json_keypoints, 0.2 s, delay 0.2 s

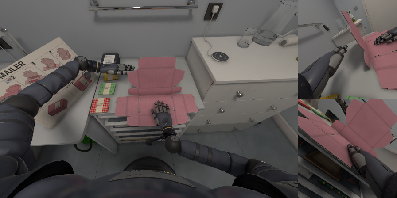R 414 -40 727, 44 9 -89, 87 19 45, 28, tips 55 104 74, 26 142 98, 4 151 104, -18 143 99, -40 123 85. L 608 209 857, 1 -41 -91, -40 84 -38, 30, tips 56 -104 74, 27 -143 97, 4 -154 102, -18 -145 98, -39 -120 89. Base. Camera 120 5 1355, 57 3 -82, 6 -100 0
{"right": {"points": [360.4, -50.9, 834.4, 392.8, -44.6, 716.6, 434.4, -35.6, 738.2], "thumb": [55.2, 104.0, 73.9], "index": [26.3, 142.0, 98.3], "middle": [4.4, 151.3, 104.2], "ring": [-17.6, 142.7, 99.5], "little": [-39.5, 123.2, 85.0]}, "left": {"points": [606.6, 258.1, 966.7, 598.1, 230.0, 847.7, 617.8, 188.5, 866.4], "thumb": [55.8, -104.0, 74.0], "index": [27.0, -143.3, 97.0], "middle": [4.0, -153.8, 101.9], "ring": [-17.7, -145.0, 97.7], "little": [-39.1, -119.7, 89.2]}, "base": [0.0, 0.0, 0.000]}

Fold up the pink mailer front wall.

{"right": {"points": [363.3, -52.0, 826.0, 395.9, -45.3, 709.4, 426.1, -38.9, 723.2], "thumb": [55.4, 103.8, 73.7], "index": [24.7, 142.0, 98.3], "middle": [5.7, 140.8, 113.8], "ring": [-17.4, 140.9, 101.1], "little": [-39.4, 123.2, 85.1]}, "left": {"points": [608.0, 257.2, 964.8, 599.2, 229.5, 845.7, 618.8, 188.1, 864.1], "thumb": [58.3, -102.0, 75.0], "index": [26.5, -142.3, 98.6], "little": [-39.9, -123.0, 85.1]}, "base": [0.1, 0.0, 0.000]}
